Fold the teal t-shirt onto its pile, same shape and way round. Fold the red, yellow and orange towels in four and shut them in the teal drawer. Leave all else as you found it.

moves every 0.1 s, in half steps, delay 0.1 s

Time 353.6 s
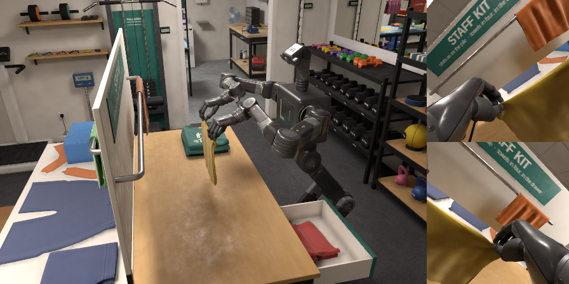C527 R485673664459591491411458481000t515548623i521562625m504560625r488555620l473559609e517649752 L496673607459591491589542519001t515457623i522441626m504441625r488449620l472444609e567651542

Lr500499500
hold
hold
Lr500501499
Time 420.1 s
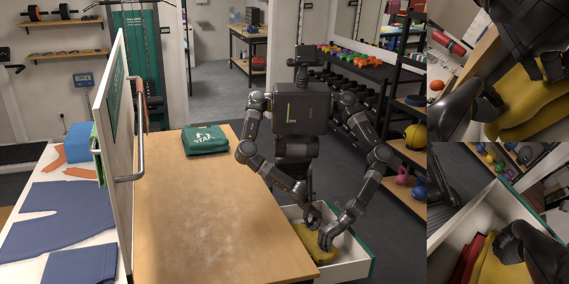C527 R608781575485598488597517519000t515544622i521554625m504553624r487550622l472553609e533694608 L615780537486597479596519522000t515461624i521446625m504446625r487451622l473449609e691703603

R494498501498500502500 L492498499
R490500499499502504500r500499500l500498500 L488498499499500504500
R486500500500502504500t500498501i500499500 L486496498e492502497
R484500500500500504500 L486498500499500504500e490504497
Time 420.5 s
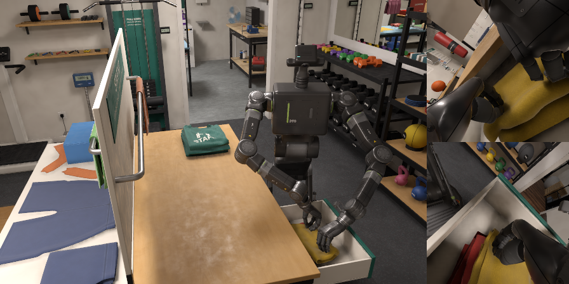C527 R606781575483598487596519518000t515543623i521554625m504553625r487550622l472552609e532694608 L614780537484596478595521522000t515461624i521446625m504446625r487451622l473449609e690704603

R484498498499500506500t500497501 L484496498499500504500
R484498498499500506500 L484498498499500506500
R482498498499500506500r500499500 L482498498499500506500
R479500496499500506500i500501500 L480498498499500506500
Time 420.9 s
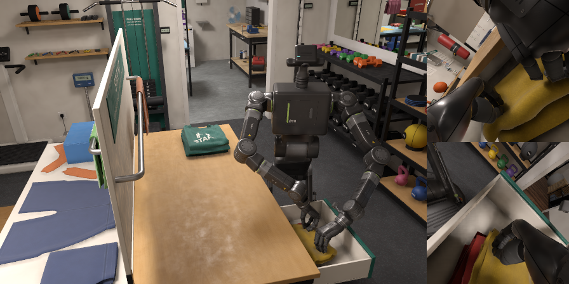C527 R603781574479597487596523518000t514542623i521553625m504553625r487550622l472551609e532693608 L611780536480595478594525522000t515461624i521446625m504446625r487451622l473449609e688705603

R479500496499500506500 L479498496499500506500
R479500496499500506500 L477498497499500506500
R480498498497500506500 L479498496497500506500
R478498499497500506500 L480498498497500508500
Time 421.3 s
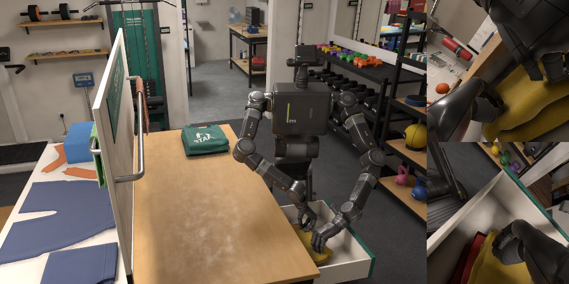C527 R599781573475596486595527518000t514541623i521554625m504553625r487549622l472551609e530691608 L606780535476594477593529521000t515461624i521446625m504446625r487451622l473449609e684708604

R479498496499500506500 L480498498499500508500
R479500496499500506500t501498501 L477498497499500508500
R479500496499500506500 L477498497497500506500
R479498496499500506500 L480498498497500506500
